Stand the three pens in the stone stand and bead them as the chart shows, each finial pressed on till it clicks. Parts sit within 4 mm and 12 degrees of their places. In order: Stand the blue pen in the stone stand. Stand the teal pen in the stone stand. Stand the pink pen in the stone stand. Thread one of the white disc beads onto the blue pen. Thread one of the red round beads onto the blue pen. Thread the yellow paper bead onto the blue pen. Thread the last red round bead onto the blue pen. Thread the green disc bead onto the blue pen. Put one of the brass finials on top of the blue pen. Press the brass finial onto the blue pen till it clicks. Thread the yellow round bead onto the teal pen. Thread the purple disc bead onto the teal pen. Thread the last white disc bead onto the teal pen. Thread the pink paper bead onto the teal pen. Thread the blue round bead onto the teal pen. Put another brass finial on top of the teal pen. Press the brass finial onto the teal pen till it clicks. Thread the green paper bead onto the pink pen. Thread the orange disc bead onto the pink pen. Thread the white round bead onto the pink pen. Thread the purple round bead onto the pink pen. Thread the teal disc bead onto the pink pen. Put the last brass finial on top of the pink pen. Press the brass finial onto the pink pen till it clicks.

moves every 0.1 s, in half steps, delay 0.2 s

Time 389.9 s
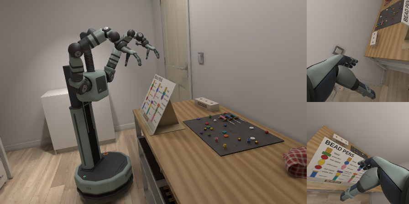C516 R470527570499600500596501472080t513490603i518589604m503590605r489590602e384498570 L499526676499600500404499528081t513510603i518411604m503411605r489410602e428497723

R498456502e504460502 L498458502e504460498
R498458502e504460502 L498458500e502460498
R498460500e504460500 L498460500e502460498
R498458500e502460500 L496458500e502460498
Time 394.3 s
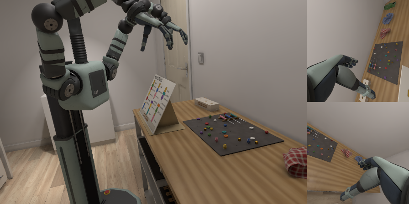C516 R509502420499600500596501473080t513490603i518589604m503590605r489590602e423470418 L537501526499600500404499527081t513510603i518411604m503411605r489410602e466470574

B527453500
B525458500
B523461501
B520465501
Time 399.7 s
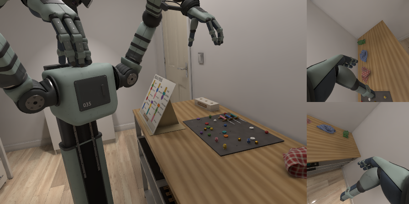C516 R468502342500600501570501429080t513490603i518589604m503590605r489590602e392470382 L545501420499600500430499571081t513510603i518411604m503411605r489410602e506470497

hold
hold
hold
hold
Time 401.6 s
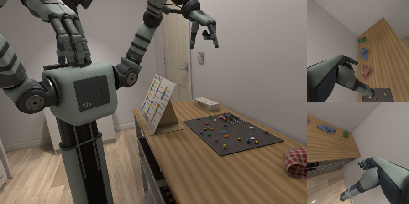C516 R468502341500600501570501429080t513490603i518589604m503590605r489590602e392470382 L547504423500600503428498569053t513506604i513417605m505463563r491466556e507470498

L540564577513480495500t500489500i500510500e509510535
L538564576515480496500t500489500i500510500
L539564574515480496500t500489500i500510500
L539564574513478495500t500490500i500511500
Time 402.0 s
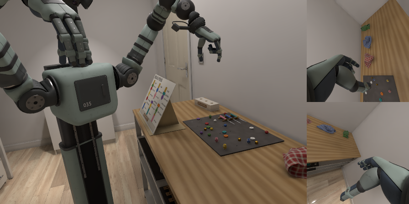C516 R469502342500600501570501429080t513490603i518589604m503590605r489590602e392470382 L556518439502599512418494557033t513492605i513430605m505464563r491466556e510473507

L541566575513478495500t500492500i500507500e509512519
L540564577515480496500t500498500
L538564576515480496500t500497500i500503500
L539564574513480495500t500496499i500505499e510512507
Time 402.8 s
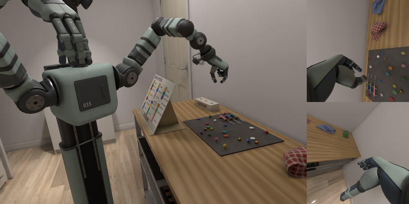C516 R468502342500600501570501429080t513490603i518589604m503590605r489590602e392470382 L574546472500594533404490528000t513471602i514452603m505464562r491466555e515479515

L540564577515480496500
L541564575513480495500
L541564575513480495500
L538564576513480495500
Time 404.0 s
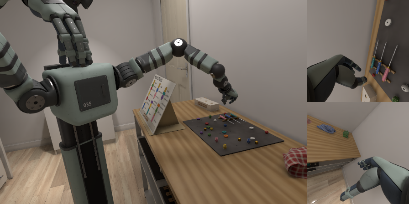C516 R469502342500600501570501429080t513490603i518589604m503590605r489590602e392470382 L602589521486581557402498480010t512477604i513445605m505464563r492466556e535506508

L505542513
L498522504501500498500
hold
hold
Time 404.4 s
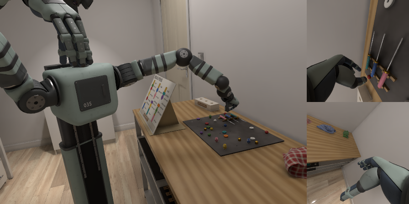C516 R469502342499600501570501429080t513490603i518589604m503590605r489590602e392470382 L606601527484579559403499474010t512477604i513445605m505464563r492466556e539518503

hold
hold
L498498499
L498502499
L500516496500502500500
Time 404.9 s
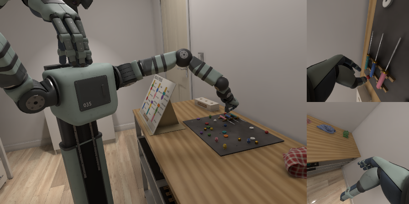C516 R469502342500600501570501429080t513490603i518589604m503590605r489590602e392470382 L605602527484579559403500474010t512477604i513445605m505464563r492466556e540519503

L502530495
L502534496
L501530498
L498524499
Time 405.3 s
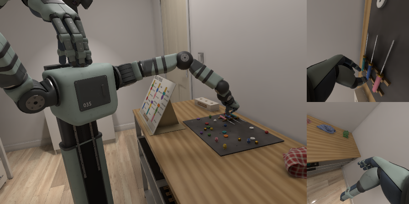C516 R469502342500600501570501429080t513490603i518589604m503590605r489590602e392470382 L606607526484579560403500475010t512477604i513445605m505464563r492466556e540523500

L496520500
L496510500
hold
hold
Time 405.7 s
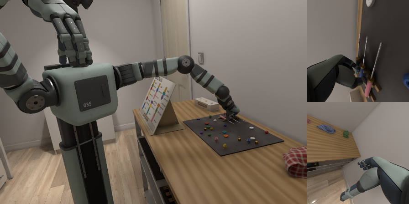C516 R469502342500600501570501429080t513490603i518589604m503590605r489590602e392470382 L606612526484579560403500475010t512477604i513445605m505464563r492466556e541527499

hold
hold
hold
L496494500
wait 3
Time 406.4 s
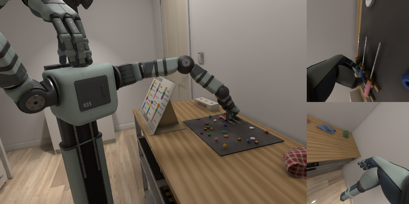C516 R469502342500600501570501429080t513490603i518589604m503590605r489590602e392470382 L606611526484579560403500475010t512477604i513445605m505464563r492466556e541527499

Lt500496500i500502500
Lt500495500i500504500
Lt500495500
Lt500496500i500504500
Lt500496500i500504500
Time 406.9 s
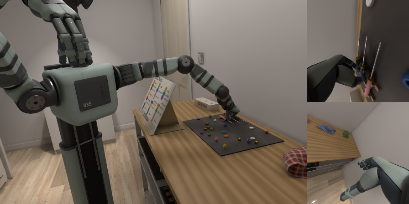C516 R469502342500600501570501429080t513490603i518589604m503590605r489590602e392470382 L606612526484579560403500475005t512473604i513448605m505464563r492466556e541527499

Lt500496500i500504500
Lt500495500i500499500
Lt501497499i501504499
Lt501493497i501509497m500500498r500500498
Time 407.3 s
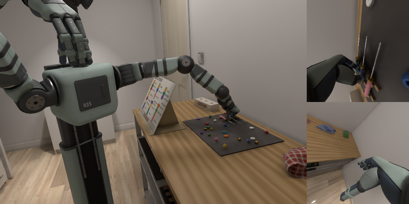C516 R469502342500600501570501429080t513490603i518589604m503590605r489590602e392470382 L606611526484579560403500475001t512470605i513449606m505464563r492466556e541527499

Lt501490496i502513496m500500497
Lt501490496r500500497
Lt501489496m500500497
Lr500500498
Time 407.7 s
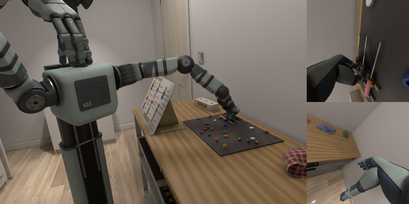C516 R469502342500600501570501429080t513490603i518589604m503590605r489590602e392470382 L606612526484579560403500475000t512469604i513451605m505463560r492466554e541527499

Lm500500497r500500498
hold
L496484500m500500497r500500498
L496462500
L495440507501500498500m500500498r500500498
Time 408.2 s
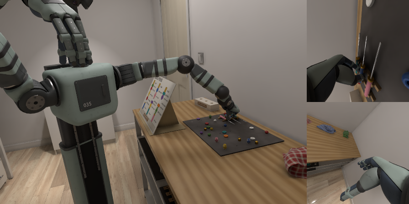C516 R469502342499600501570501429080t513490603i518589604m503590605r489590602e392470382 L606611526484579560403500475000t512469604i513450605m505463556r492466551e541526499

L492426518499498497500
L486432531495492491500m500499498r500499498
L481450542492482483500
L479466552489474480500
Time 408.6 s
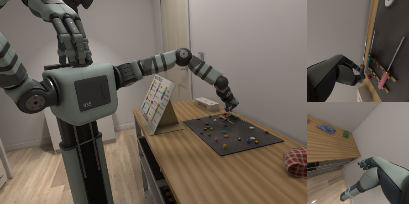C516 R469502342500600501570501429080t513490603i518589604m503590605r489590602e392470382 L606599528485580559403501474000t512469604i513450605m505463554r492466549e539518504

L478476560488472477500e485492559
L474482563488472477500t502490497r500499499e481500568
L473482567488470477500e478502565
L473482567487472475500e478502560
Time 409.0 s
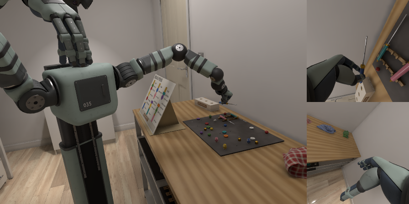C516 R469502342499600501570501429080t513490603i518589604m503590605r489590602e392470382 L602593539488586549411513456000t512469604i513450605m505462553r492465548e536512516

L473484567487472475500e474502559
L471486566488472477500e474498548
L471486566488472477500e478484530
L472484564488472477500e480472515
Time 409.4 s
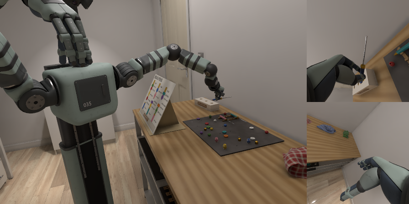C516 R469502342500600501570501429080t513490603i518589604m503590605r489590602e392470382 L596590553494592539426522437000t513469604i513451605m505462553r492464547e530512531

L474482565488472477500e482468507
L473484567488474477500e484468502
L471484566488474477500e485470500
L471484566488472477500e488474497
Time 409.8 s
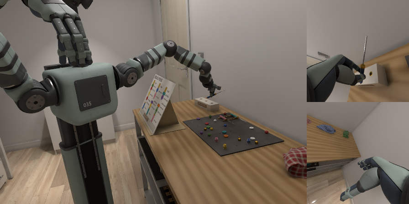C516 R469502342500600501570501429080t513490603i518589604m503590605r489590602e392470382 L591588567503595530445526421000t513469604i513451605m505462553r492464547e525507535

L472484564487472475500e491476496
L472486564487472475500e493480497
L472486564488472477500e492486499
L472486564488472477500e495490496
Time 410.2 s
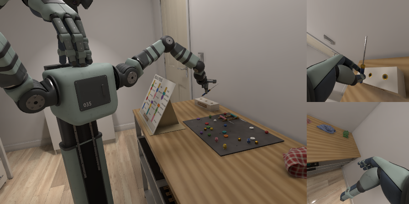C516 R469502342499600501570501429080t513490603i518589604m503590605r489590602e392470382 L586585581514596523468526409000t513469604i513451605m505462553r492464547e522501535

L473484565486474476500e497492497
L474486563488474477500e499496497
L478488560488472477500e503504499
L485492554488472477500e505512502
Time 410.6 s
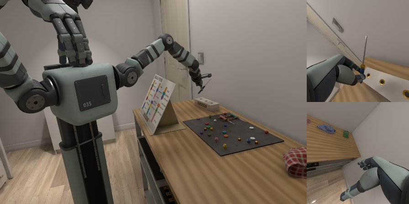C516 R469502342500600501570501429080t513490603i518589604m503590605r489590602e392471382 L581583595526595518491521403000t513469604i513451605m505462553r492464547e521498535

L494498548488474477500e508520506
L507506538490476478500e512530507
L522512529489478480500e518544508
L532516523490480483500e522552505
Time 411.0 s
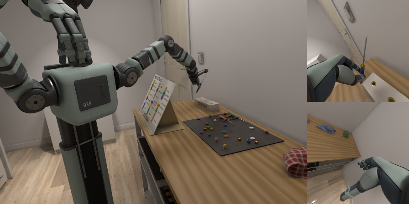C516 R469502342500600501570501429080t513490603i518589604m503590605r489590602e392470382 L580582606539591516515511402000t513469604i513451605m505462553r492464547e522500535

L533520515492480483500e521554503
L520520509495486487500e520544500
L505522504497494492500
L496516500499498497500
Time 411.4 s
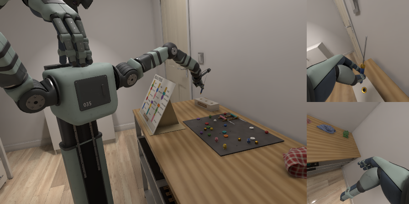C516 R469502342499600501570501429080t513490603i518589604m503590605r489590602e392470382 L587587611548586517531502405000t513469604i513451605m505462553r492464547e527512536

hold
hold
hold
L498498499
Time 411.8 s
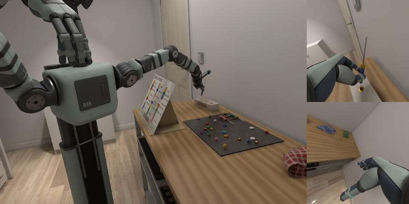C516 R468502342500600501570501429080t513490603i518589604m503590605r489590602e392470382 L587589611548586517532501405000t513469604i513451605m505462553r492464547e527514537

L498500495
L497504492
L497504492499500502500
L499502493
L498504495
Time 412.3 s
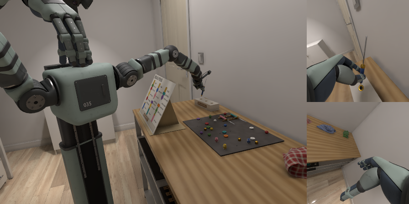C516 R469502342500600501570501429080t513490603i518589604m503590605r489590602e392470382 L587590610548586517532501405000t513469604i513451605m505462553r492464547e527514536

L495506498
L492508499
L492508499
L492508499
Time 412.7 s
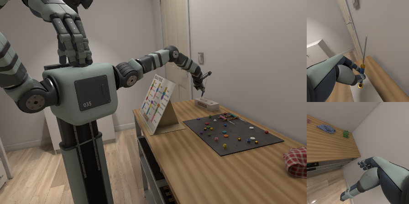C516 R469502342499600501570501429080t513490603i518589604m503590605r489590602e392470382 L587591609547586517532501405000t513469604i513451605m505462553r492464547e527515536

L492508499
L494508499
L494508499
L494506499
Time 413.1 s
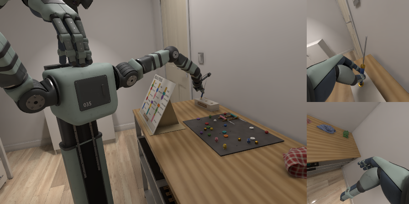C516 R469502342500600501570501429080t513490603i518589604m503590605r489590602e392470382 L586594608548586517532501405000t513469604i513451605m505462553r492464547e527515537

L492506499
L494504499
L496502500
L498502499
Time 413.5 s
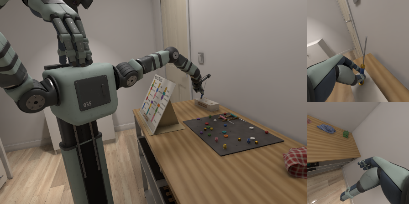C516 R469502342500600501570501429080t513490603i518589604m503590605r489590602e392470382 L586596608547586517532501405000t513469604i513451605m505462553r492464547e527516537

L498502499
L497500501501500498500
L497500501
L496502498502500496500
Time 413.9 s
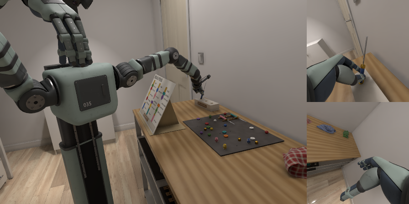C516 R469502342500600501570501429080t513490603i518589604m503590605r489590602e392470382 L586597608547586517532501405000t513469604i513451605m505462553r492464547e527517537

L495500498
L492500499502500490500t500489497i502511496
L490500498505500485500
L486498496507500479500
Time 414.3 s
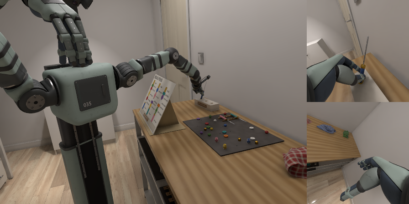C516 R469502342500600501570501429080t513490603i518589604m503590605r489590602e392470382 L585597608549585518532502405000t513469604i513451605m505462553r492464547e527517537

L487500494506500476500e500492496
L486502496507500475500e506500492
L486504496509500475500
L486504496508500477500
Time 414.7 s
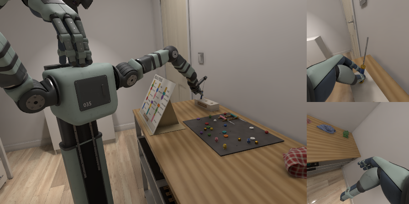C516 R469502342500600501570501429080t513490603i518589604m503590605r489590602e392471382 L584597608561577522532501405000t512469605i514451605m505462553r492464547e527515537

L488506497505500483500
L491508500503500488500
L494508499t502489496
L496506500502500496500
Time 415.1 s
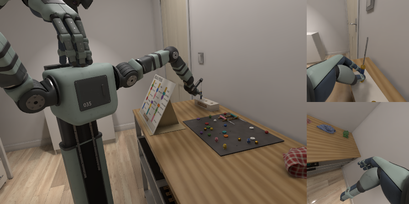C516 R469502342500600501570501429080t513490603i518589604m503590605r489590602e392470382 L582599607572564526533501405000t512469605i514451605m505462553r492464547e527516538

L497506501
L497508501
L498506499
L496506498
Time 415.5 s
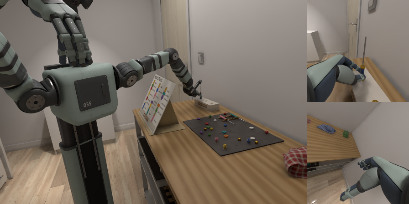C516 R469502342500600501570501429080t513490603i518589604m503590605r489590602e392470382 L582600607574562526533501406000t512469604i514451605m505462553r492464547e527518538

L496506500
L496506500
hold
L498500499
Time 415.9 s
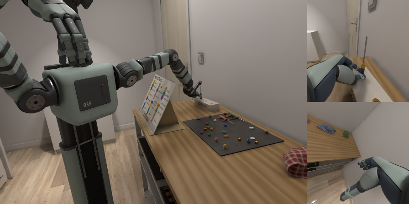C516 R469502342500600501570501429080t513490603i518589604m503590605r489590602e392470382 L582602607574562526533501406000t513469604i514451605m505462553r492464547e527519539

hold
Lt501490497i501510497
Lt500496499i500505499
Lt500501500i501500500
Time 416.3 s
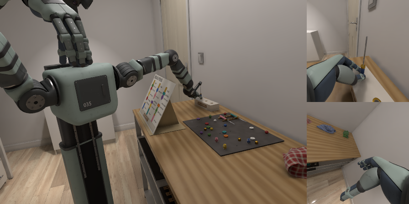C516 R469502342500600501570501429080t513490603i518589604m503590605r489590602e392470382 L582603607574562526533501406000t513469604i514451605m505462553r492464547e527520539

Li501500500
Lt500501500i500499500
hold
Lt500502500i499498500
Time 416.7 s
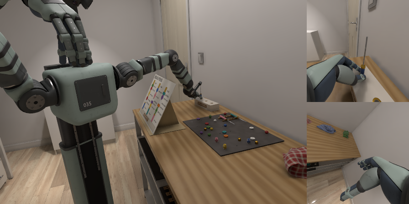C516 R469502342500600501570501429080t513490603i518589604m503590605r489590602e392471382 L582603607574562526533501406003t513471605i514449606m505462553r492464547e527520539

Lt500506500i499494499m500500501r500501501
Lt500506500m500499503r500501504
Li500497500m500501505r500501504
Lm500501503r500501505
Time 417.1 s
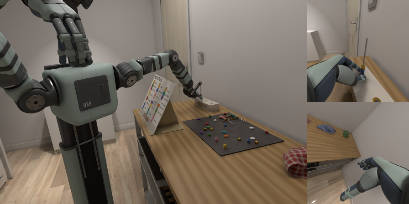C516 R469502342500600501570501429080t513490603i518589604m503590605r489590602e392470382 L582603607574562526533501406008t513474605i513446605m505462554r492465547e527520539

Lm500501505r500501505
L496496500m500500504
L485492495m500500504
L470488489r500500501
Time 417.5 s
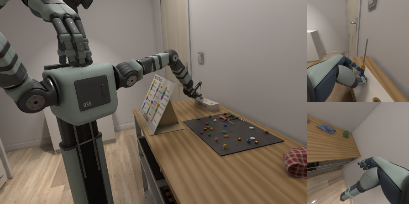C516 R469502342500600501570501429080t513490603i518589604m503590605r489590602e392470382 L582603607574562526533501406011t512477605i513443606m506463558r492466553e527520539

L463482484502504505500
L470474478506510511500
L477468472510514517500
L483464464512520523500
